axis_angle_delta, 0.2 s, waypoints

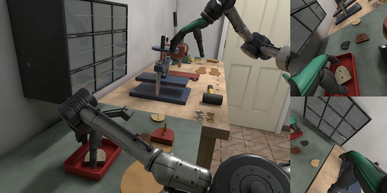R 463 -229 275, 0 0 -100, 100 0 0, 96, tips 15 -12 123, 21 106 124, 4 106 125, -13 107 122, -28 104 102. L 637 173 29, 0 -1 -100, -45 89 -1, 76, tips 15 -1 125, 24 -92 125, 6 -92 125, -10 -40 62, -22 -40 55. Base. Camera 356 589 400, 29 -88 -36, -94 -33 5

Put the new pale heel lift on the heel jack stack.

right position: 0.0 0.0 0.0
left position: -0.1 0.0 0.2; gripper: 7.7; thumb: 0.0 0.0 0.0; index: 0.0 0.0 0.0; middle: 0.0 0.0 0.0; ring: 0.0 0.0 0.2; little: 0.1 0.1 0.2
base: 0.0 0.0 0.0
